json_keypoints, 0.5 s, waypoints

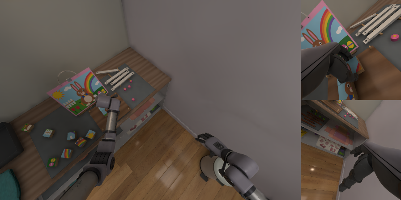R 260 -329 96, 0 0 -100, 86 52 0, 96, tips 15 -12 123, 26 105 124, 5 106 125, -16 106 122, -40 102 103. L 571 335 60, 1 -1 -100, -73 -68 0, 46, tips 15 -16 124, 23 -76 126, 5 -76 125, -12 -43 56, -28 -39 51. Base. Head 1 64. Camera 222 1 832, 43 1 -90, 2 -100 0
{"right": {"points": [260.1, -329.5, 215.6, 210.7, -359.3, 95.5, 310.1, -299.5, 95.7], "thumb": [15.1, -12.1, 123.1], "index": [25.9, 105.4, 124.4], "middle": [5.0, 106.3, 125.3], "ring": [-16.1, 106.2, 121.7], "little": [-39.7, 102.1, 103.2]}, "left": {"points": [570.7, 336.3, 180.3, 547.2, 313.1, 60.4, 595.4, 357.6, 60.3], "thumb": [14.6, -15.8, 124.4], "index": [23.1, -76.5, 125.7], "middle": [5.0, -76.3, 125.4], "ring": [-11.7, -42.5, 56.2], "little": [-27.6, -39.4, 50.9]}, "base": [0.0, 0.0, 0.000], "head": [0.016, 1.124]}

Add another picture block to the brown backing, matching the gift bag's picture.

{"right": {"points": [259.8, -329.4, 215.8, 210.4, -359.3, 95.7, 309.8, -299.5, 95.9], "thumb": [15.0, -12.0, 123.1], "ring": [-16.1, 106.2, 121.8], "little": [-39.7, 102.0, 103.2]}, "left": {"points": [567.9, 341.4, 161.3, 550.0, 322.0, 41.4, 587.8, 356.6, 41.2], "thumb": [16.2, -32.8, 121.4], "index": [22.2, -67.5, 124.4], "middle": [5.0, -67.2, 123.1], "ring": [-11.6, -42.6, 56.1], "little": [-27.2, -39.1, 51.7]}}
